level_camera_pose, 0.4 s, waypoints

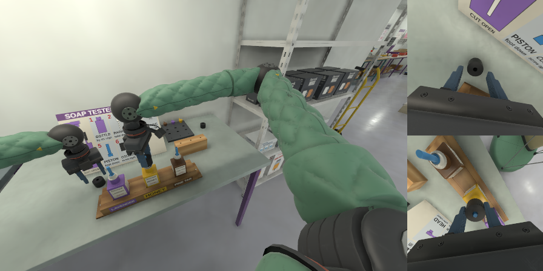R -215 372 367, 0 100 0, 4 0 -100, 39. L -465 482 376, 0 100 0, 69 0 72, 54. Base. Camera 540, 0 58 82, 100 -1 0
R446593342500600500504500400039 L384620344500600500569500572054 B500500500

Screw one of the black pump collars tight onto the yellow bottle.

R446599342500600500504500400031
